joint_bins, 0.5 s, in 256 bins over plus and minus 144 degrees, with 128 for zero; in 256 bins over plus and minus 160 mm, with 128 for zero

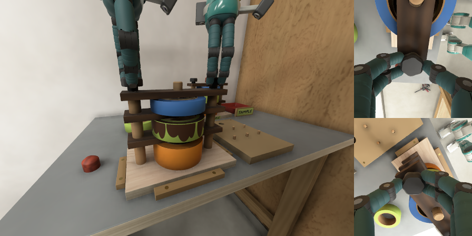R joints 120 84 -84 123 -70 87 98, 403 -228 1011, 0 0 -100, -83 57 0, 25, tips 0 -22 145, 12 19 146, -12 21 146. L joints 120 32 -72 95 -76 94 -94, 413 -57 1012, 0 1 -100, -100 6 0, 25, tips 0 21 145, 12 -21 146, -12 -21 146. Torso joints 431. Base. Head -25 18. Camera 188 -39 1010, 86 -39 -32, -42 -91 0

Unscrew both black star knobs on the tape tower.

125 128 132 128 127 130 73 21 128 128 128 128 128 128 128 128 128 132 129 124 128 131 124 184 21 128 128 128 128 128 128 128 128 128 128 128 128 128 128 128
